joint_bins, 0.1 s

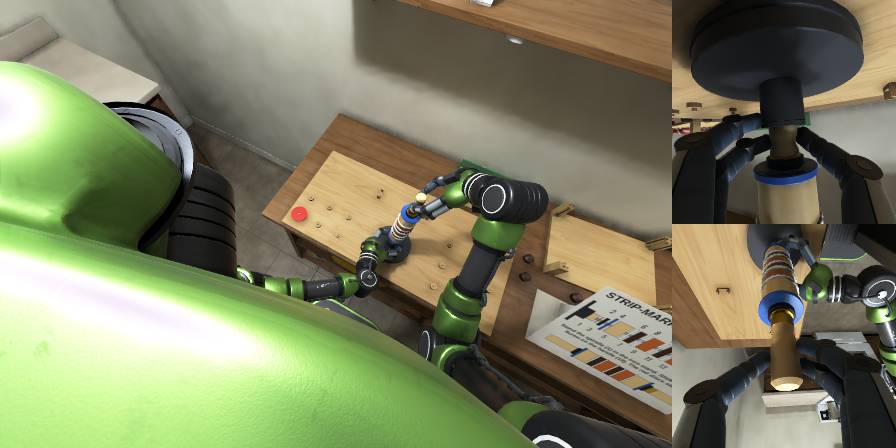R joints -15 8 131 18 -93 -151, 465 -4 366, -8 52 -85, -99 -13 2, 25, tips 0 -22 145, 12 20 147, -12 19 147. L joints -50 -14 86 -83 -62 -13, 461 3 83, 80 -37 -47, 50 85 17, 25, tips 0 19 145, 12 -28 146, -12 -17 145. Torso joints 759. Base. Camera 83 29 931, 35 20 -91, 50 -87 0

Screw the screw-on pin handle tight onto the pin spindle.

129 130 125 133 126 123 14 128 128 128 128 128 128 128 129 128 128 128 128 128 128 128 20 128 128 128 128 128 128 128 128 128 128 128 128 128
